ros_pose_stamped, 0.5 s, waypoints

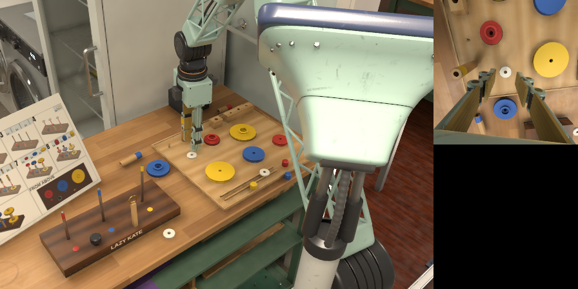R 730 -135 81, -1 0 -100, -97 25 1, 48. Base. Camera -236 603 1012, 59 -52 -62, -64 -77 4
pose: {position: {x: 0.7305, y: -0.1353, z: 0.0807}, orientation: {x: 0.611, y: -0.791, z: -0.005, w: 0.002}}
gripper: {position: 0.0484}
base: {forward: 0.0000, left: 0.0000, turn_left: 0.000}

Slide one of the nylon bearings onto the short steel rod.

pose: {position: {x: 0.7297, y: -0.1341, z: 0.0326}, orientation: {x: 0.612, y: -0.791, z: 0.001, w: 0.002}}
base: {forward: 0.0000, left: -0.0001, turn_left: 0.000}
